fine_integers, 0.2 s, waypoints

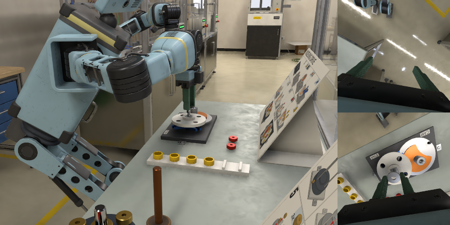R 430 -289 102, 1 0 -100, 49 87 0, 34. L 407 261 176, 0 1 -100, 0 100 1, 110. Base. Camera 310 -1318 422, 5 95 -32, 100 -5 -1
43039,-28927,10185,7882,30296,23,3360,40653,26104,17553,20,-31404,-131,11000,0,0,0

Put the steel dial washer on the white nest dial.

42868,-28602,9649,7901,30307,92,2295,40638,26062,17597,20,-31406,-128,11000,0,-6,0
